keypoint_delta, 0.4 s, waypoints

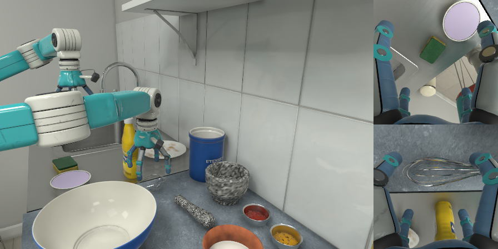R -113 358 706, 0 100 0, -96 0 27, 112, tips 0 -63 124, 63 0 123, 0 63 123, -63 0 123. L -364 200 803, 0 100 0, 51 0 -86, 126, tips 0 73 123, 73 0 123, 0 -73 123, -73 0 123. Camera 440, 0 30 96, 100 -1 0

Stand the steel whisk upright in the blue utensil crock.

R500545499480501505520501493t500507500i490500500m500490500r510500500 L500500500
